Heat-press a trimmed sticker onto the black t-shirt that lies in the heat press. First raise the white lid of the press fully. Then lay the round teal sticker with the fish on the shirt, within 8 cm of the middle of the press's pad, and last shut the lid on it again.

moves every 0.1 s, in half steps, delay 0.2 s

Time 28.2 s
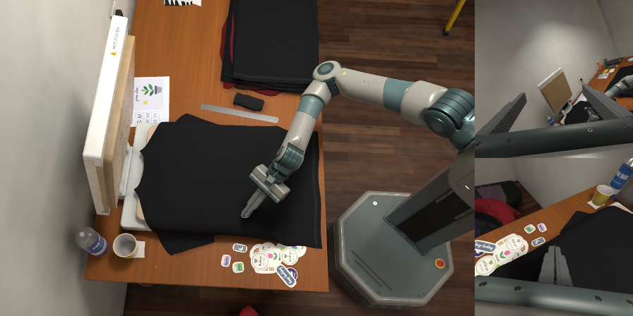C566 R514849353450574455432499573002e589801459 L614680276423507564561538569128e689752207

R391490601498530506500
R393490601496530506500
R393488603494530508500e494496498
R397492601494528508500e494500496
R412504590494526508500e496508490
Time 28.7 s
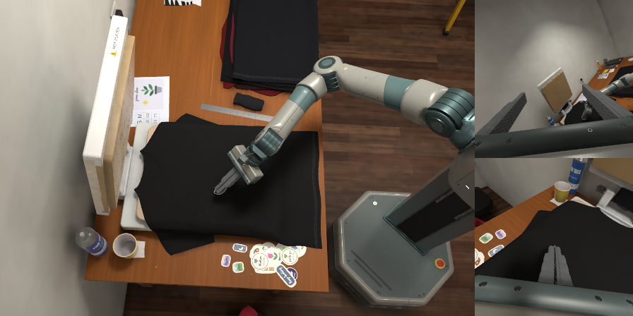C566 R491848374439572466449498586002e589798461 L614680276423507564561538569128e689752207

R431522573496522508500
R458538546496516506500
R479546525
R494542508
R500534502
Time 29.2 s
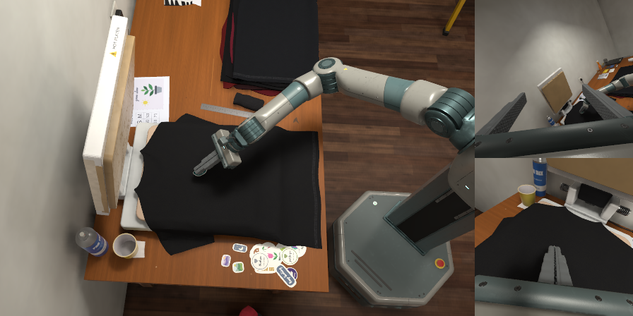C566 R473851391431567474465500594002e588799459 L614680276423507564561538569128e689752207

R502520500
hold
hold
hold
hold
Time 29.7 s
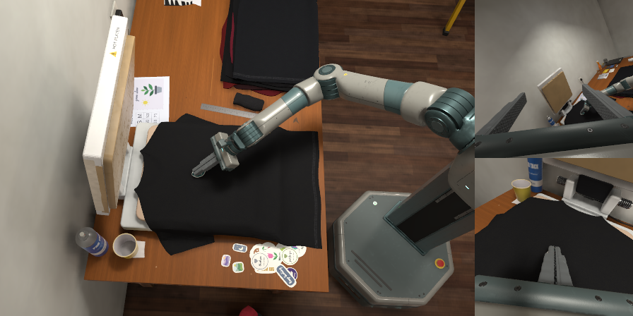C566 R472857392430567475466500594002e590804457 L614680276423507564561538569128e689752207

hold
R504498500500500500540
R504498500500500500540
R504496500500500500540
R502496500500500500523
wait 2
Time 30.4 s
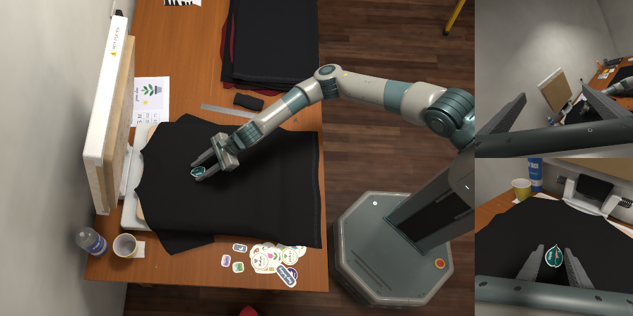C566 R472858392430567475466500594046e590804457 L614680276423507564561538569128e689752207

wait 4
R504496500
hold
hold
hold
R508474502500500500540
R510446504500502500540
R506410500496506498540
R498386492492514494518
